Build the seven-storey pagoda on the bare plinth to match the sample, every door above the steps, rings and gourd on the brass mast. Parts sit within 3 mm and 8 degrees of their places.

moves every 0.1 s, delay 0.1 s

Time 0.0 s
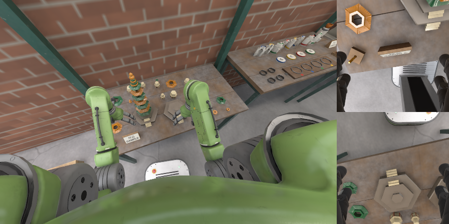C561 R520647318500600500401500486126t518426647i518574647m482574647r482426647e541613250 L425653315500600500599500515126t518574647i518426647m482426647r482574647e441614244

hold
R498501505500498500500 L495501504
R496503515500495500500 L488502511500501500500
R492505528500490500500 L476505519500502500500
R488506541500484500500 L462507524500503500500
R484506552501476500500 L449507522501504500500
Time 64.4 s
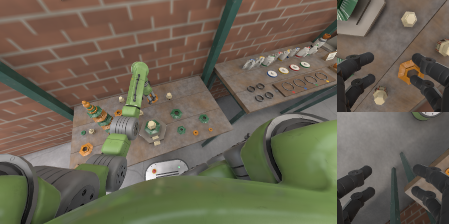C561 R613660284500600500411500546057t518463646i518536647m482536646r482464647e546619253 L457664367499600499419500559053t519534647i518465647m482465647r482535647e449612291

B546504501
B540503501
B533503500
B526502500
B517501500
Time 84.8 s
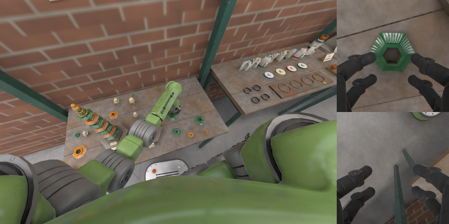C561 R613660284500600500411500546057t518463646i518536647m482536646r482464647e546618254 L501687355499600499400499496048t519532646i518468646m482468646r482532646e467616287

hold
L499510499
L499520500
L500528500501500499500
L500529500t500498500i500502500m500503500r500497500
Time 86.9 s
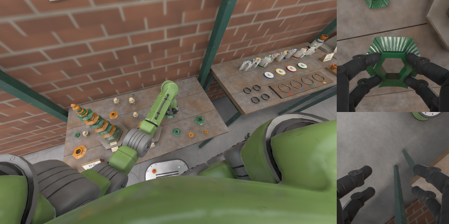C561 R613660284500600500411500546057t518463646i518536647m482536646r482464647e546618254 L495674347501600502401501488035t519525646i518475646m482476646r482525645e462619278

L465451473499492501500
L460457471499493501500
L455466469498493500500
L451475467498494500500
L451489467498495501500e482500467
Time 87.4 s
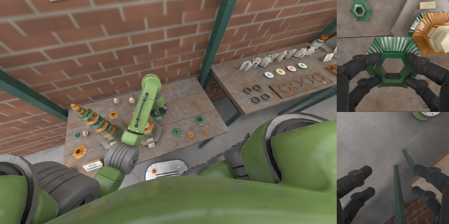C561 R613659284500600500411500546057t518463646i518536647m482536646r482464647e546618254 L474652332502600503403502474035t519525646i518475646m482476646r482525645e452612263

L454500470499496501500
L465508476499497501500
L476510483
L488507491
L496503497
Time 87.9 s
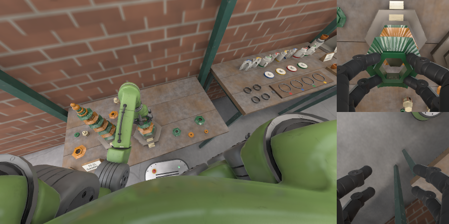C561 R613658284500600500411500546057t518463646i518536647m482536646r482464647e546618254 L456652320501600502405502469035t519525646i518475646m482476646r482525645e444614247

hold
hold
L500504500
L500508500499499501500
L500509500
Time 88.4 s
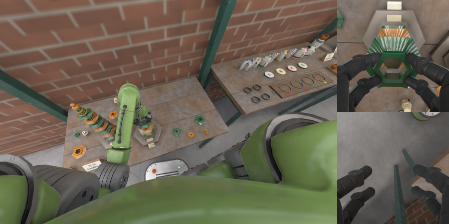C561 R613658284500600500411500546057t518463646i518536647m482536646r482464647e546618254 L456653320500600501405501469035t519525646i518475646m482476646r482525645e444614246

L500510499500500500500
L499512500
L499515500
L500515500
L500512499
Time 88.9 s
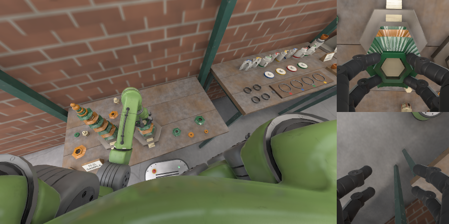C561 R613658284500600500411500546057t518463646i518536647m482536646r482464647e546618254 L455660320500600501405500469035t519525646i518475646m482476646r482525645e444618246

L500506499
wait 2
L499502500
Lt499486495i501521493m501520493r501480493
Lt500495498i500507498m500507498r500493498
Lt500501500i500499500m500499500r500501500
Lt500501500i500499500m500499500r500501500
L500500499t500502500i500499500m500499500r500501500
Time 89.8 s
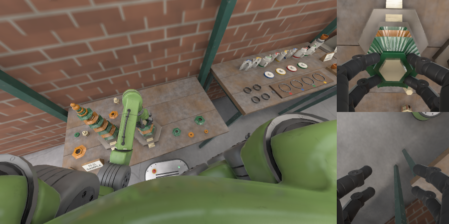C561 R613658284500600500411500546057t518463646i518536647m482536646r482464647e546618254 L455662320500600501405500469038t519527646i518473646m482474646r482526645e444620246

L500492499t500502500i500498500m500498500r500502500
L499483501t500503500i500497500m500497500r500503500
L493481506500501500500i500496500m500495500r500504500
L486484513t500502501i500497501r500503501
L473491524500503500500t499502501i500498501r500502501
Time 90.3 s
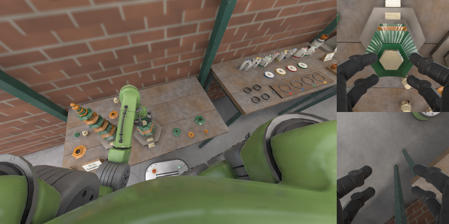C561 R613658284500600500411500546057t518463646i518536647m482536646r482464647e546618254 L453655322500600501405500470045t519530646i518470646m482470646r482530646e444616247

L462499533500505500500t499499501i500501501m500501501r500499501
L454512536500507500500t500495499i500507499m500507499r500493499e491500533
L451523535500508500500t500498500i500502500m500501500r500498500
L454531530501507501500
L461534525501506501500m500498501
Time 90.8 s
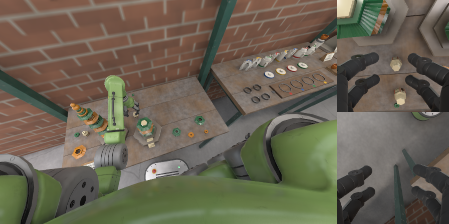C561 R613658284500600500411500546057t518463646i518536647m482536646r482464647e546618254 L432660339501600499402501480041t519529646i518472646m482472646r482528646e441615263

L471530518501505501500
L481522513502503501500
L491512507
L497504502
hold
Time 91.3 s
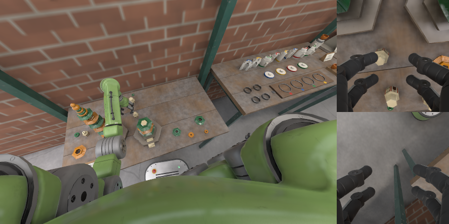C561 R613658284500600500411500546057t518463646i518536647m482536646r482464647e546618254 L421672346501600500401501486043t518529647i518471647m482470647r482529646e436620272

hold
hold
B501500499
B508498489
B519496472
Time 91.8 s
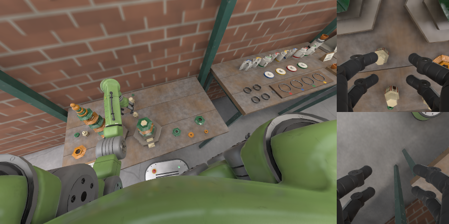C561 R613658284500600500411500546057t518463646i518536647m482536646r482464647e546618254 L421672347500600501401500486043t518529647i518471647m482470647r482529646e436621272

B529493456
B534492450
B532492454
B523494467
B509498485
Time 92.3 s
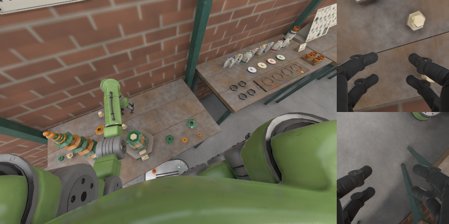C561 R613659283500600500411500546057t518463646i518536647m482536646r482464647e545618251 L421672346500600500401500486043t518529647i518471647m482470647r482529646e435621268

hold
hold
hold
hold
hold
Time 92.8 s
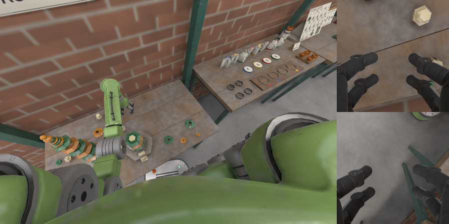C561 R613658284500600500411500546057t518463646i518536647m482536646r482464647e546618255 L421672347500600501401500486043t518529647i518471647m482470647r482529646e436621272

hold
hold
hold
hold
L491505503500501500500
